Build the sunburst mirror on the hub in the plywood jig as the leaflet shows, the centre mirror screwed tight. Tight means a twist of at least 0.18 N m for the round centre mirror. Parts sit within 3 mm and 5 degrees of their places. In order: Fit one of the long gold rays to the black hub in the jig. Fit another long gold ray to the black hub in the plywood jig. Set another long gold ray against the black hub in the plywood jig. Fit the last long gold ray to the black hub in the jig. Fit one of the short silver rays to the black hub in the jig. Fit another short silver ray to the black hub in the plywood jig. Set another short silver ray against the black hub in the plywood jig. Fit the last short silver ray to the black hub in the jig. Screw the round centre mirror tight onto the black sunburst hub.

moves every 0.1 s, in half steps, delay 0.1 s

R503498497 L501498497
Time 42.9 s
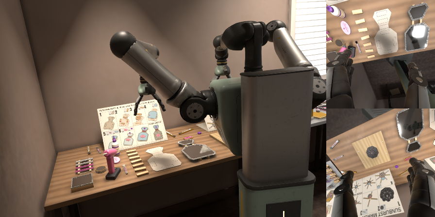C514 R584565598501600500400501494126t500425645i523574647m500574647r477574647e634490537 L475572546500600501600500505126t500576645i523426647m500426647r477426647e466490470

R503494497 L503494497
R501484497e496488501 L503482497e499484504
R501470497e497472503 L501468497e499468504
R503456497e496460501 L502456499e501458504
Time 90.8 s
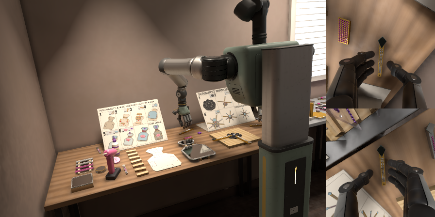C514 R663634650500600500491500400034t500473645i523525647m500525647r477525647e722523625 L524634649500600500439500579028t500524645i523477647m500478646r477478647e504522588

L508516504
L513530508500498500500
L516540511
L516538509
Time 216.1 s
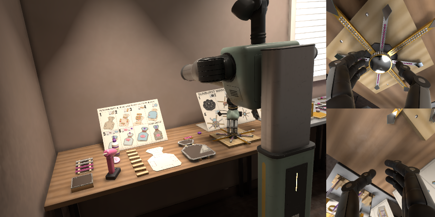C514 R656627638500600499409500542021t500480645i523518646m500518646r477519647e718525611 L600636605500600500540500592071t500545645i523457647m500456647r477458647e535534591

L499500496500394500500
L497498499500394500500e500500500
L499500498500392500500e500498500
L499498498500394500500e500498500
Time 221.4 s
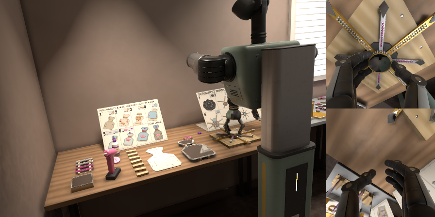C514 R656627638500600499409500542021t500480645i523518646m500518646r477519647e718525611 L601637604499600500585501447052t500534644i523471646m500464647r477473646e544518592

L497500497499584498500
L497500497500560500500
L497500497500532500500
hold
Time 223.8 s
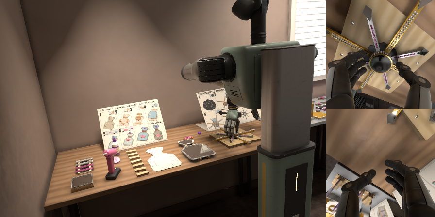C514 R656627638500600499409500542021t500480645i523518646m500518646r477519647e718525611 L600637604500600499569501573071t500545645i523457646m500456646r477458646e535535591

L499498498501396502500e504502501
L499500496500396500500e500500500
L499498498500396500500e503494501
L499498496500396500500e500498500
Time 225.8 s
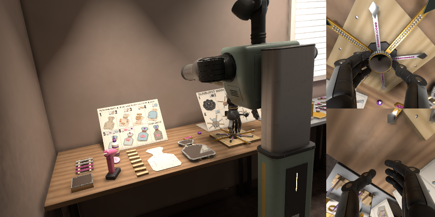C514 R656627638500600499409500542021t500480645i523518646m500518646r477519647e718525611 L600637604500600500441500419054t500536645i523469646m500464647r477470646e535533591

L497500497500504500500t500486497i500506499m500510499r500506499
L497500497502506499500
Lt500485497i500508499m500515498r500507499
L499498496500502500500t500485497m500517497
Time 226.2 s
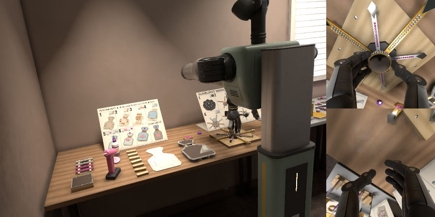C514 R656627638500600499409500542021t500480645i523518646m500518646r477519647e718525611 L600637604500600500440500420052t500534644i523470646m500463647r477471646e535533591

hold
Lt500484497
hold
L497498499500504500500
L497498499500520500500
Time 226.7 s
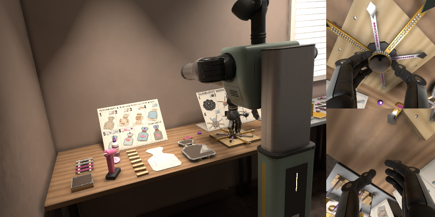C514 R656627638500600499409500542021t500480645i523518646m500518646r477519647e718525611 L600637604500600500439500421052t500534645i523471646m500464647r477472646e535533591

L497498499500540500500
L497500499500570500500
L497500499500596500500e514470504
L497498499500606500500
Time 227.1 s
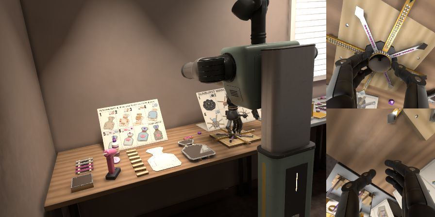C514 R656627638500600499409500542021t500480645i523518646m500518646r477519647e718525611 L600637604500600500418500443052t500533645i523471646m500464647r477472646e536531591

L496500499500610500500
L496500499500608500500e516466503
L496500499500610500500
L497500499500610500500e528464501
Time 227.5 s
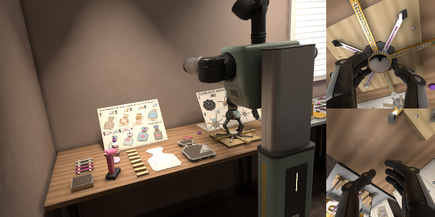C514 R656627638500600499409500542021t500480645i523518646m500518646r477519647e718525611 L600637605500600500402500520052t500533645i523471646m500464647r477472646e539523592

L497500499500608500500e517476501
L497500499500608500500
L497500499500610500500e504500501
L497500499500610500500e503506501
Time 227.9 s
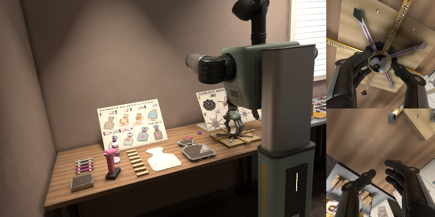C514 R657627638500600499409500542021t500480645i523518646m500518646r477519647e718525611 L600637605500600500447500585052t500533645i523471646m500464647r477472646e544517592

L497500497500610500500e498506501
L497500497500610500500e498510501
L497500497500608500500e498504501
L497500497500608500500e504500501
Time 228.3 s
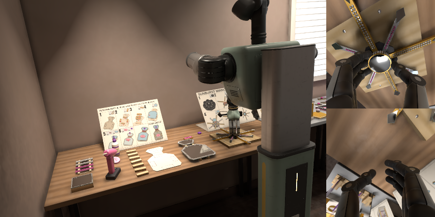C514 R657627638500600499409500542021t500480645i523518646m500518646r477519647e718525611 L601637605500600500526500596052t500533645i523471646m500464647r477472646e543518592

L497500497500608500500e504504501
L497500497500608500500e504500501
L497500497500608500500e498502501
L497500497500610500500e500502500
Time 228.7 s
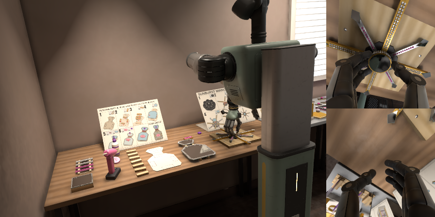C514 R656627638500600500409500542021t500480645i523518646m500518646r477519647e717525612 L601637605500600500588500548052t500534645i523471646m500464647r477472646e544518592

L496500495500610500500e498500501
L496500495500610500500e498502501
L496500495500610500500e500500500
L496500495500610500500e500506500
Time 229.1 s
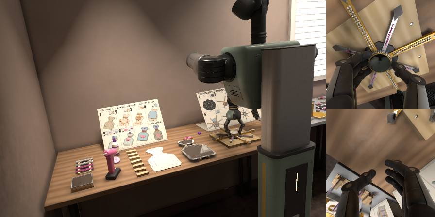C514 R656627638500600500409500542021t500480645i523518646m500518646r477519647e718525611 L601637604500600500595500469052t500534645i523471646m500464647r477473646e544518592

L496500495500606500500
L494500496500586500500
L496500495500562500500
L497500497500534500500
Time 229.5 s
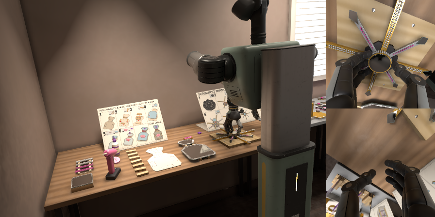C514 R656627638500600499409500542021t500480645i523518646m500518646r477519647e718525611 L601637604500600500553500415052t500534645i523471646m500464647r477473646e545516592

hold
hold
L497500497500502500500t500488497i500504499m500512498r500503499
L497500497500504500500t500496500i500501500m500504500r500501500
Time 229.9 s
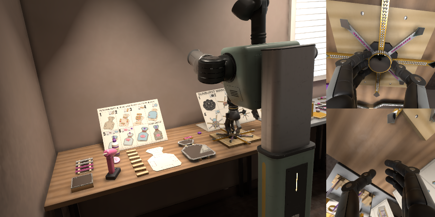C514 R656627638500600499409500542021t500480645i523518646m500518646r477519647e718525611 L601637604500600500534500406052t500534645i523471646m500464647r477473646e546514592

L497498497500500500500t500501500i500499500m500499500r500499500
L496498499500494500500
L496500499500488500500t500501500i500499500m500499500r500499500
L497500499500478500500i500499500m500499500r500499500
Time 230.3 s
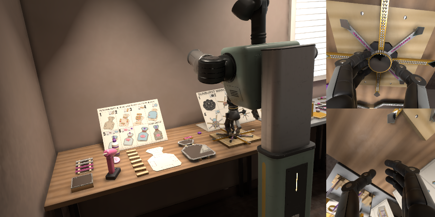C514 R656627638500600499409500542021t500480645i523518646m500518646r477519647e718525611 L601637604500600500534500406055t500536645i523470646m500463647r477472646e546514592

L498500501500446500500t500502500i500497500m500497500r500496500
L501500502500412500500t500506500i500490500m500494500r500491500
L500500500501396502500t500510499i500486500m500491500r500487500
L499498498501394502500t500510499i500490500m500494500
